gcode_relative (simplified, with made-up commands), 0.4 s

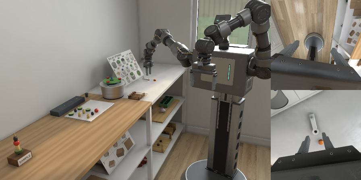R -200 -804 66, 0 0 -100, -100 -6 0, 42. L 453 56 300, 0 0 -100, 0 -100 0, 110. Base. Camera 1613 592 743, -71 -62 -34, -64 76 -4

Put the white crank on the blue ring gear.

T1 G91 G1 X0.6 Y-0.7 Z-19.1
